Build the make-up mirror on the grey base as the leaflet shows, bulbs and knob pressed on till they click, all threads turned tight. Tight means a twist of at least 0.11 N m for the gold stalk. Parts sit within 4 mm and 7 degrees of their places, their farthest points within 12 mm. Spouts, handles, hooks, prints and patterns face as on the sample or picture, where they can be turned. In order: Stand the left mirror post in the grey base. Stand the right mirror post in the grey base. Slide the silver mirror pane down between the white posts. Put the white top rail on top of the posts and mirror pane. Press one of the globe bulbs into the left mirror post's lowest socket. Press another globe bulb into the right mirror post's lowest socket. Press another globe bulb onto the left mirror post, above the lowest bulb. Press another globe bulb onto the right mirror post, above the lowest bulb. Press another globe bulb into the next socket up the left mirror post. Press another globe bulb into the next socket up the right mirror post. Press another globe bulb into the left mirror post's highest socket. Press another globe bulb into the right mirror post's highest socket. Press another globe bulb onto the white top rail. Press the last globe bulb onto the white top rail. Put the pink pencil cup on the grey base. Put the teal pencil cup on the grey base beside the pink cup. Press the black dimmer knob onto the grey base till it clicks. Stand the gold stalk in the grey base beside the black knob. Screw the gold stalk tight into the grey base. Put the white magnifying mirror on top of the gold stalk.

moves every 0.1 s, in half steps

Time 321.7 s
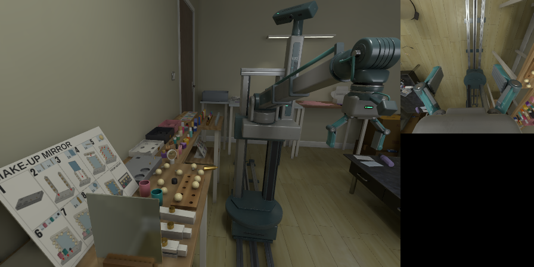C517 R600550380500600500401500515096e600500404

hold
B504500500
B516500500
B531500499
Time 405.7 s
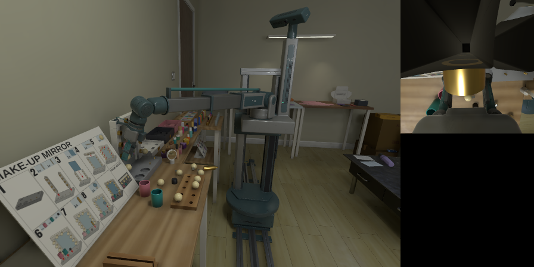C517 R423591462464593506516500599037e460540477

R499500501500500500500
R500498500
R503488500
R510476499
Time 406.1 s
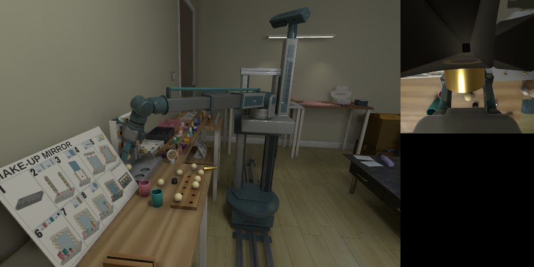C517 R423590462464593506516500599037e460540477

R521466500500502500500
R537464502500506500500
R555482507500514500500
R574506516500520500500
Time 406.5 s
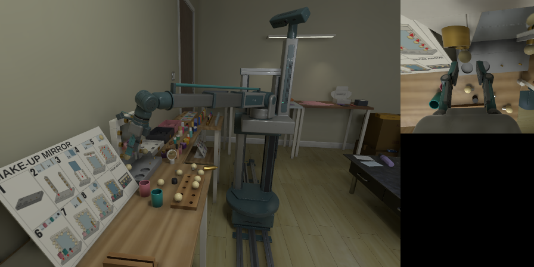C517 R429586463464593508521500598037e465535477

R597534523500530497500
R616552529501536499503
R629560534500542500500
R636562536501544501500
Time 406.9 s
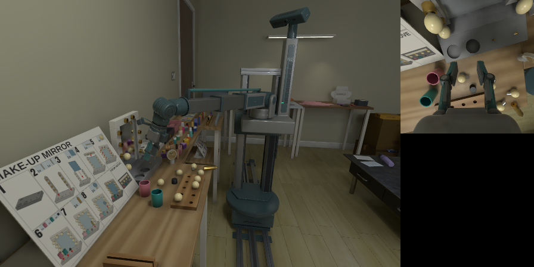C517 R449594468467593515541500591040e481541478

R636562536501544501500
R632560534501542501500
R618554531503538503500
R599546526503532503500
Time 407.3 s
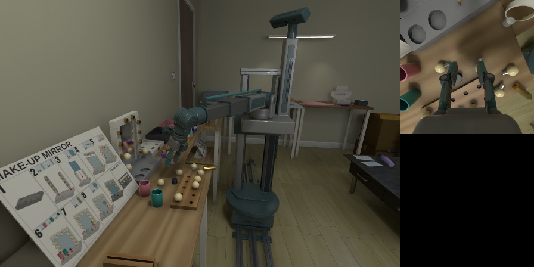C517 R471604474470593523562500579040e500551480

R571534519501524501500
R546522512501516501500
R525512507
hold
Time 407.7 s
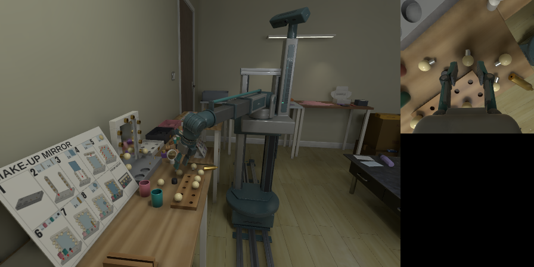C517 R479608476471592527569500573040e509555481

hold
hold
hold
R497510503499500499500
R494522505497500497500
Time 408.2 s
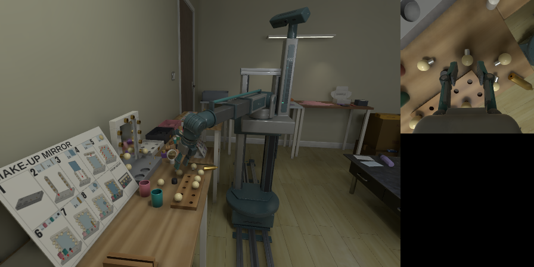C517 R479609476472592527569500572040e509556481

R491540508
R490552509
R491550508
R493542507
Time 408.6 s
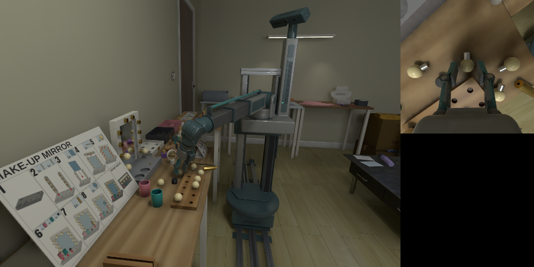C517 R477617477473593526569500572040e507562483

R496524504
R497512503500500500460
hold
hold
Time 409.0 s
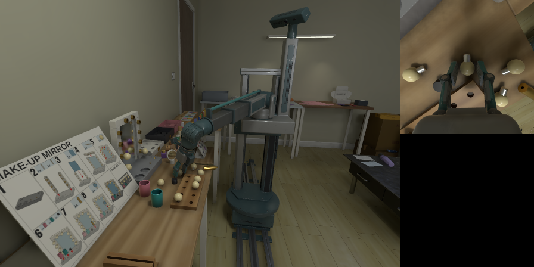C517 R477619478473593526569500572036e507565483

hold
hold
hold
hold
